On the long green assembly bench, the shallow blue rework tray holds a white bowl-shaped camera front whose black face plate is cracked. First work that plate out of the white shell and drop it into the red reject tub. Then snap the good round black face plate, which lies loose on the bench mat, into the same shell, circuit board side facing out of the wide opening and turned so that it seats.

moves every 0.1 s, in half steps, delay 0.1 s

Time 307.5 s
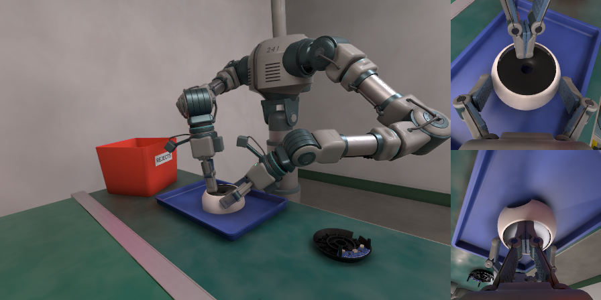C512 R487555394509599495515504599000e470500475 L499560391423558526532500595096e619526392

R511544500 L496504500
R509544496 L495504504
R509542491 L494504507
R500498500500500500500 L500498500500500500500
hold
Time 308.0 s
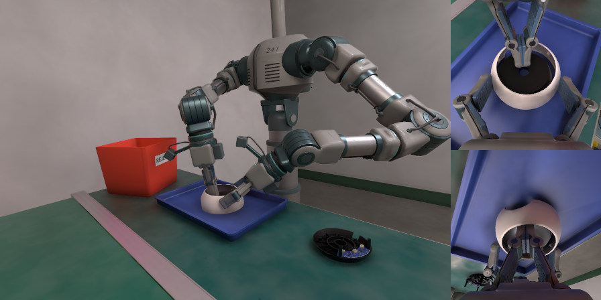C512 R488559393512599498514500599000e473501473 L499560391423558526532500595096e619526392

hold
hold
R500496504
hold
R500494504 L504494500
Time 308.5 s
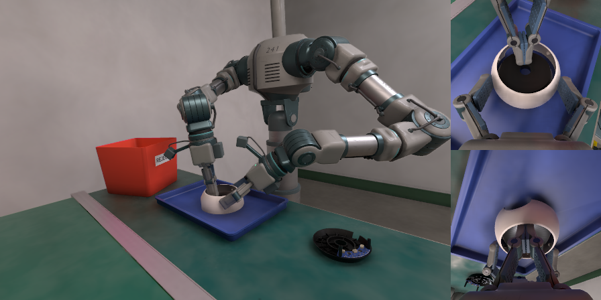C512 R488559393512599498515500599000e472501474 L499560391423558526532500595096e619526392

R502488504 L508488499
R503478503 L518480496
R503470503 L530470493
R503470503501492502500 L537462490497502503500
R503476503502482505500 L539460489491504509500
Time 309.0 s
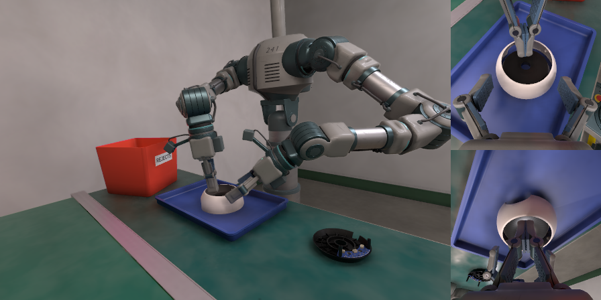C512 R488553393511599498512500599000e471498474 L505554388423558526532501595096e625520390

R503484501503470507500 L539460489482508515500
R500490500505460511500 L539460489474512521500
R499494503504454514500 L539460489468514526500e547480527
R499496503504452514500 L539460489465514529500
R501496502505452511500 L537460490464516532500
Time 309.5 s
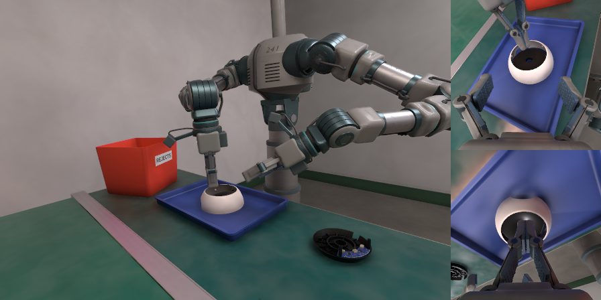C512 R488551392500600505476495597000e475493469 L515544385415548521539531587096e639511395

R498496501506452513500 L534458489464516532500
R498496501504452514500 L528454489463516530500
R498496501504452514500 L522450490465516529500
R500494500503452512500 L518446492466516531500
R500494500503454512500 L516446493464516532500
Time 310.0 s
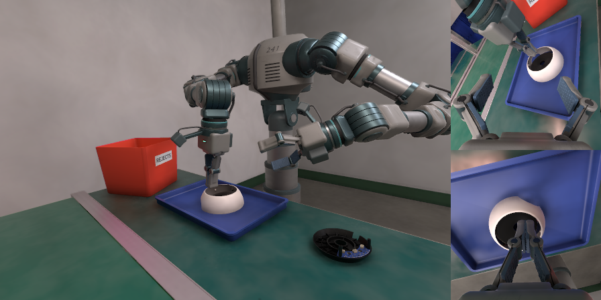C512 R488551392485599506437486576000e478490467 L523531381407530522537567564096e644519409

R498496501506454513500 L516444491464516532500
R498496501506452513500 L514444492463516530500
R498494501504452514500 L515444493465516529500
R500494500504452514500 L516444493466516531500
R500496500505454511500 L516446493465516529500
